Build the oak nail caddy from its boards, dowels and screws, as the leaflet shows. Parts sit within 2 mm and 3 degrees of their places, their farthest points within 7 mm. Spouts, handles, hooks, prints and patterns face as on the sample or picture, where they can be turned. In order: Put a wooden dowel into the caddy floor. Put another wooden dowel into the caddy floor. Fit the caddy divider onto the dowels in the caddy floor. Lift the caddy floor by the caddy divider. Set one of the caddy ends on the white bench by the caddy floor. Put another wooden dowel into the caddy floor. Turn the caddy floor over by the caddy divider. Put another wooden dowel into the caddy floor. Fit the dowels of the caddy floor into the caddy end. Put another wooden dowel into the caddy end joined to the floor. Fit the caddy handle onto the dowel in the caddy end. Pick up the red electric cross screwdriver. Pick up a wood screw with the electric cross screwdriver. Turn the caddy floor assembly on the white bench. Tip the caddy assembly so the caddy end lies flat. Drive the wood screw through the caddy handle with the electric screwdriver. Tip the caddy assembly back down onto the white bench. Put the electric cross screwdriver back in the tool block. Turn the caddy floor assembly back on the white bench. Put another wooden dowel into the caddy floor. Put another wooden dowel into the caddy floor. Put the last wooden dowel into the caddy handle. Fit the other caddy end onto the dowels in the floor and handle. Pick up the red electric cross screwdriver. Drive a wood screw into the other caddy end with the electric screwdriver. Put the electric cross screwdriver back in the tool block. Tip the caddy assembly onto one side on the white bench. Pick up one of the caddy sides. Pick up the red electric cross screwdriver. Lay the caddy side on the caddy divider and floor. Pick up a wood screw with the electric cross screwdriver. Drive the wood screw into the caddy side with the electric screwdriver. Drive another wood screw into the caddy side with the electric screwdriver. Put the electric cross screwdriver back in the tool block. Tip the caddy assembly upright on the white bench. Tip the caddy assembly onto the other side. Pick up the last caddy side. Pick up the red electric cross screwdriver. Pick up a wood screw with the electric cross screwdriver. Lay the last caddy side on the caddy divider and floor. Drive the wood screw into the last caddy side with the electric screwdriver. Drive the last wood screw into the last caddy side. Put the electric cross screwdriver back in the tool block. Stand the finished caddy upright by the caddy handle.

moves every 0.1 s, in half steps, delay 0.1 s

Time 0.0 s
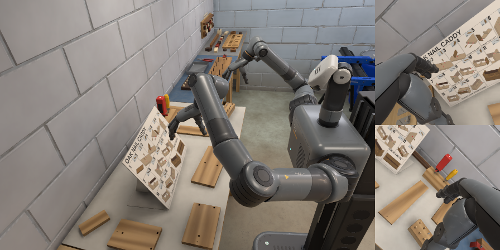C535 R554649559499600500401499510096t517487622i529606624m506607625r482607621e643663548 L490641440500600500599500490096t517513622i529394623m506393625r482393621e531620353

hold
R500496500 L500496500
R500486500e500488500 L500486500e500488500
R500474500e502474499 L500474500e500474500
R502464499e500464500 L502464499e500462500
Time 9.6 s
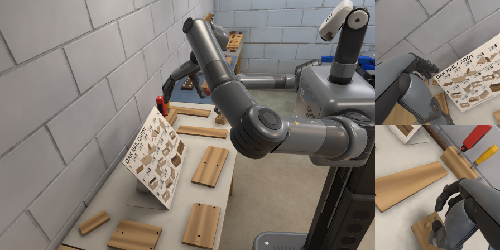C535 R536706571499600500400499494007t517530608i525563609m506544575r487540567e642648539 L490601440500600500599500490096t517513622i529394623m506393625r482393621e531581353

R500520500
R500510500
hold
hold
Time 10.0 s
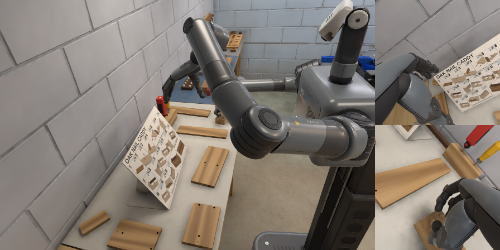C535 R536709571499600500400499494007t517530608i525563609m506544575r487540567e641649538 L490601440500600500599500490096t517513622i529394623m506393625r482393621e531581353

hold
R500502500
R501506502
R502510504500498500500
R502512504
R499514503
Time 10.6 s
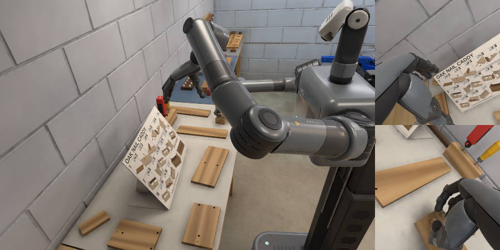C535 R536710571499600500400499493007t517530608i525563609m506544575r487540567e641650538 L490601440500600500599500490096t517513622i529394623m506393625r482393621e531581353

R500514500
R500514500
R500512500
R500510500
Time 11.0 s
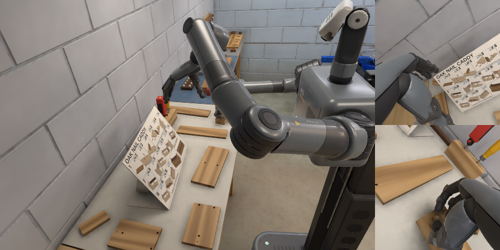C535 R536713571499600500400499493007t517530608i525563609m506544575r487540567e640651538 L490601440500600500599500490096t517513622i529394623m506393625r482393621e531581353

R502506499
hold
R500502500
hold
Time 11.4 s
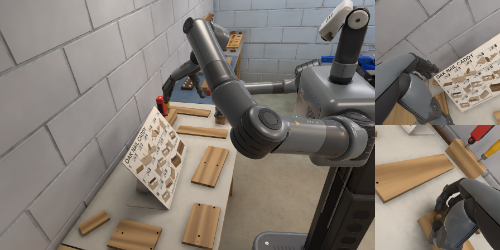C535 R536714571499600500400499493006t517530607i525563609m506544575r487540567e640651537 L490601440500600500599500490096t517513622i529394623m506393625r482393621e531581353

hold
hold
R500500500
R500498500
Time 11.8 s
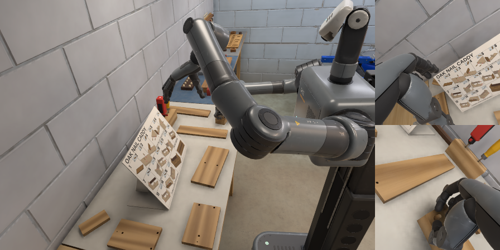C535 R536714571499600500400499493006t517530607i525563609m506544575r487540567e640651537 L490601440500600500599500490096t517513622i529394623m506393625r482393621e531581353

R500496500
R498494501
R498498501
R500504500
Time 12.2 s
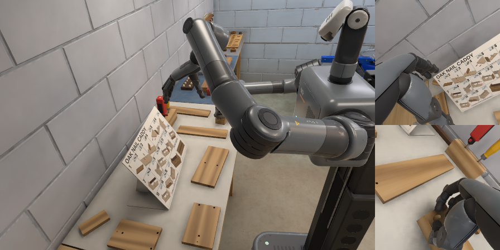C535 R536714572499600500400499493006t517530608i525563609m506544575r487540567e640651538 L490601440500600500599500490096t517513622i529394623m506393625r482393621e531581353

R500506500
hold
R500502500
hold
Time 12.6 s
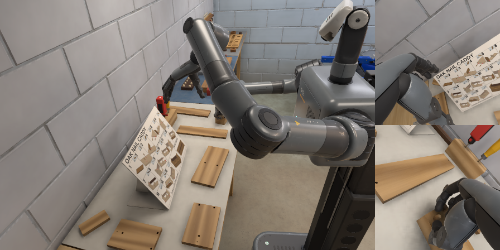C535 R536714572499600500400499493006t518530607i525563609m506544575r487540567e640651537 L490601440500600500599500490096t517513622i529394623m506393625r482393621e531581353

hold
hold
hold
hold
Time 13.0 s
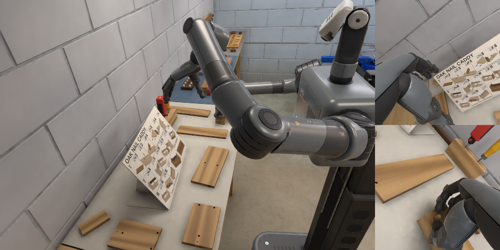C535 R536714572499600500400499493006t518530607i525563609m506544575r487540567e640651537 L490601440500600500599500490096t517513622i529394623m506393625r482393621e531581353

Rt499500500
hold
hold
hold
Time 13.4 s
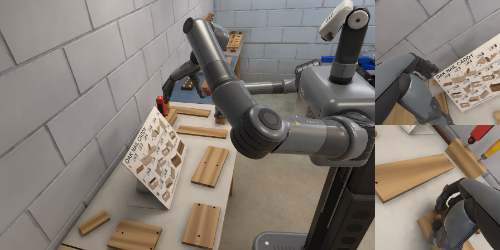C535 R536714572499600500400499493006t517530607i525563609m506544575r487540567e640651537 L490601440500600500599500490096t517513622i529394623m506393625r482393621e531581353

Rt500499501i500500501
hold
hold
Rt500503500i499496500
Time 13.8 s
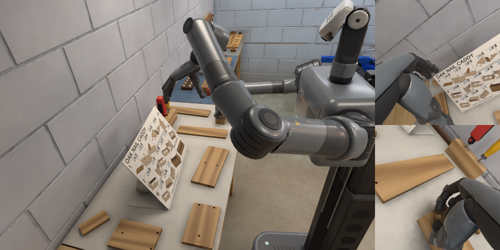C535 R536714572499600500400499493006t517530607i525562609m506544575r487540567e640651537 L490601440500600500599500490096t517513622i529394623m506393625r482393621e531581353

Rt500504500i499495500
Rt500504500
Rt500503500i499495500
Rt500503500i499495500
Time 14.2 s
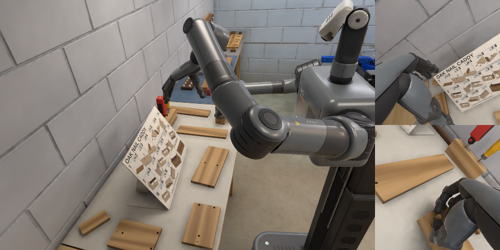C535 R536714572499600500400499493001t517534607i525558609m506544575r487540567e640651537 L490601440500600500599500490096t517513622i529394623m506393625r482393621e531581353

Ri499495500
Rt500499500i500500499
R501502502t501501498i500498498m500500498r500500498
Rt501503498i500497497m500500497r500500497
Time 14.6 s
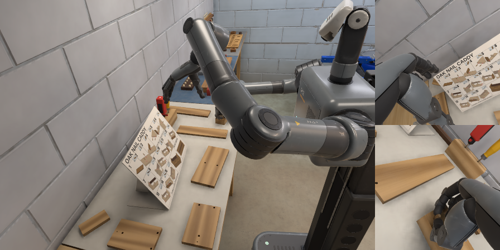C535 R536714572499600500400499493000t517534607i525555609m506544575r487540567e640651537 L490601440500600500599500490096t517513622i529394623m506393625r482393621e531581353

Rm500500497
Rt501504499m500500497r500500497
Ri500497499m500500497r500500497
R500498500m500500497r500500497
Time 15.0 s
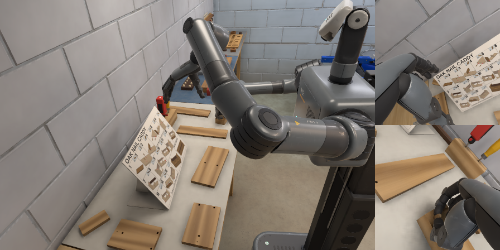C535 R536715572499600500400499493000t517535606i525554608m506544571r487540563e640651537 L490601440500600500599500490096t517513622i529394623m506393625r482393621e531581353

Rm500500497r500500497
Ri500496499m500500497r500500497
hold
Rm500500497r500501498
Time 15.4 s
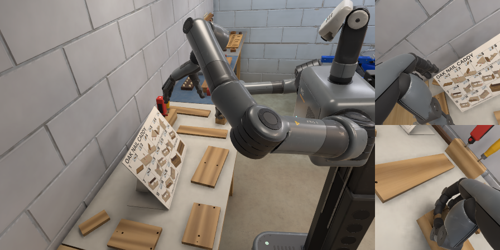C535 R536714572499600500400499493000t517535607i525554608m506544568r487540560e640651537 L490601440500600500599500490096t517513622i529394623m506393625r482393621e531581353

hold
hold
Rm500501498r500501499
R500498500
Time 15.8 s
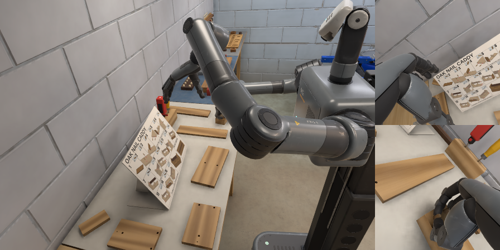C535 R536714572499600500400499493000t517535607i525554609m506544565r487541558e640651537 L490601440500600500599500490096t517513622i529394623m506393625r482393621e531581353

R500494500
R500488500
R500482500
R499478498
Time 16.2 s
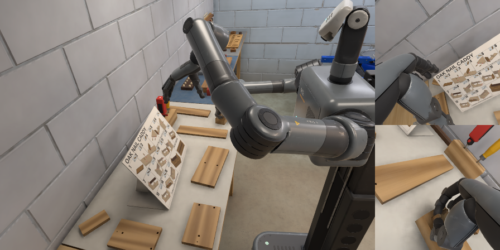C535 R536713572499600500400499493000t517535607i525554609m506545563r487542557e640650538 L490601440500600500599500490096t517513622i529394623m506393625r482393621e531581353

R501472497
R499468494
R493468479500498500500
R486474460500494500500
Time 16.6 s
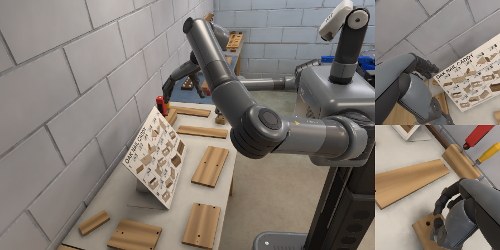C535 R536706570499600500400499493000t517535607i525554609m506545563r487542557e641648538 L490601440500600500599500490096t517513622i529394623m506393625r482393621e531581353

R476484438500492500500
R469492421500490500500
R465498410500488500500
R465500405498486501500
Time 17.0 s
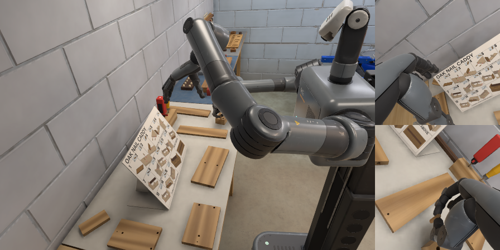C535 R529703553499600501401499485000t517535607i525554609m506545563r487542557e640649538 L490601440500600500599500490096t517513622i529394623m506393625r482393621e531581353

R465502405498486501500
R465502405500488500500
R465500405500488500500
R465500405500486500500
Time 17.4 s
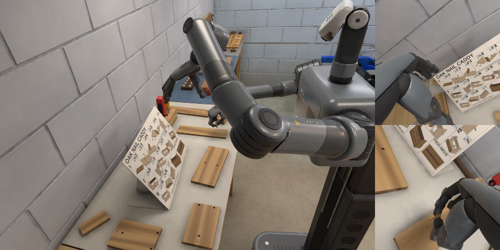C535 R522704533499600500403499476000t517535607i525554609m506545563r487542557e635654538 L490601440500600500599500490096t517513622i529394623m506393625r482393621e531581353

R465500405500486500500
R465500405498488501500
R465500405498488501500
R466502407500486500500
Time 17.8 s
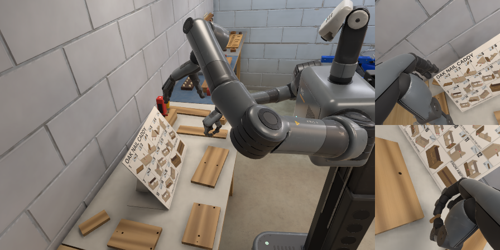C535 R514704512499600500406499466000t517535607i525554609m506545563r487542557e625659536 L490601440500600500599500490096t517513622i529394623m506393625r482393621e531581353

R465500405500486500500
R466502407500488500500
R468504410498488501500
R470506418498488501500
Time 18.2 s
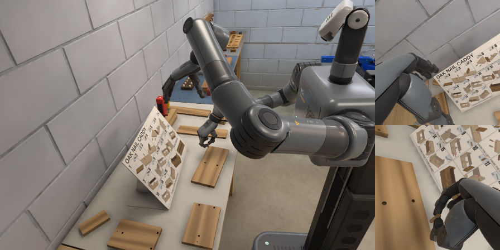C535 R507705491500600500410500457000t517535607i525554609m506545563r487542557e613665532 L490601440500600500599500490096t517513622i529394623m506393625r482393621e531581353

R477514435500490500500
R485524458500494500500
R493532479
R498530492
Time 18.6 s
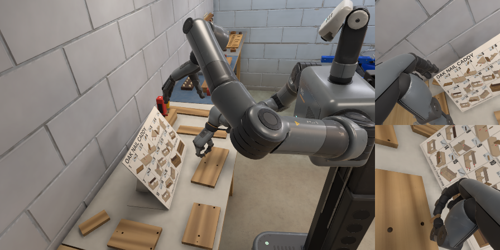C535 R503709481500600500412500453000t517535607i525554609m506545563r487542557e606668527 L490601440500600500599500490096t517513622i529394623m506393625r482393621e531581353

R502522499
R502512499
R500506500
hold
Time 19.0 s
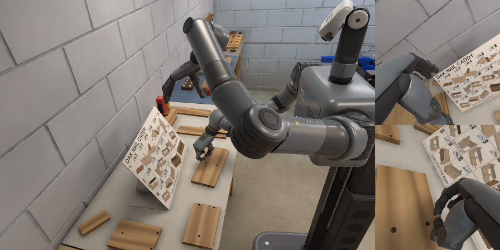C535 R503713481499600500412500453000t517535607i525554609m506545563r487542557e607669527 L490601440500600500599500490096t517513622i529394623m506393625r482393621e531581353

hold
R500502500499500503500
R501504502497500504500
R504506503497500506500
R502508504495500507500
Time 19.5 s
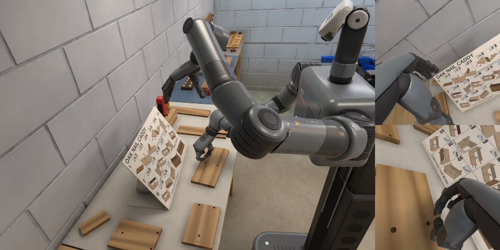C535 R503713481497600499412497453000t517535607i525554609m506545563r487542557e609669527 L490601440500600500599500490096t517513622i529394623m506393625r482393621e531581353

R501510502495502507500
R501510502497502506500
R500512500497500504500
R500510500
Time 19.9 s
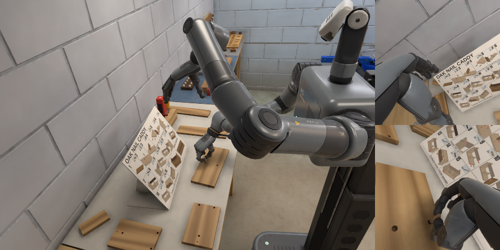C535 R503715481493600496412492454000t517535607i525554609m506545563r487542557e611670526 L490601440500600500599500490096t517513622i529394623m506393625r482393621e531581353

R500508500
R500506500
Rt500503499i500496497r500501499
hold
